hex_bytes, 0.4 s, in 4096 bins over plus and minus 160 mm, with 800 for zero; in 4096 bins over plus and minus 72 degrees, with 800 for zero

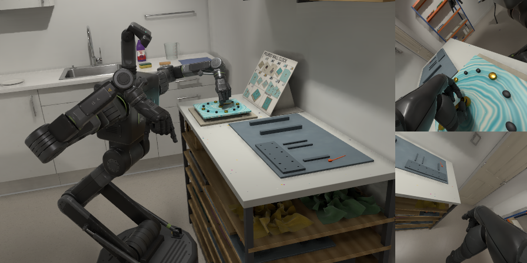R -156 459 1168, 0 100 1, 93 0 -36, 65, tips 15 -9 124, 15 99 126, 7 44 74, -10 40 66, -21 39 60. L 86 592 1929, 6 100 -7, -8 7 99, 1, tips 18 -34 106, 18 -57 108, 6 -44 67, -10 -42 59, -22 -41 54. Base. Camera 645, -3 36 93, 100 7 0

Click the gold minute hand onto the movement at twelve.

7FF7FC7FF800800800539800800800800800800800800800800800800800800800806806831800800800FFF8007EC7F380981A7EA8017F47DC8018007EA7FD7F37F4800800800
